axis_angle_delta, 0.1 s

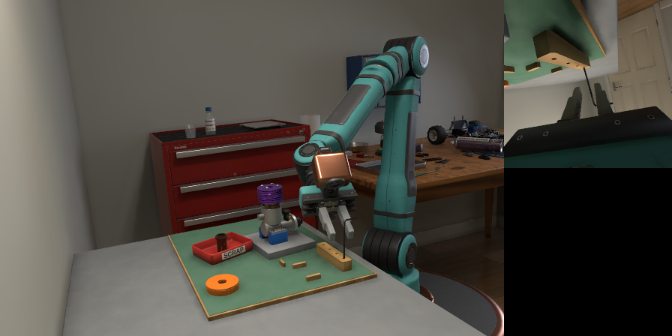R 433 383 76, 19 89 -42, -98 21 0, 24. Camera 803 1072 372, -28 -94 -20, -95 30 -8

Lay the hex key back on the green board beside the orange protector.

position: 0.0 0.0 0.0; gripper: 0.0
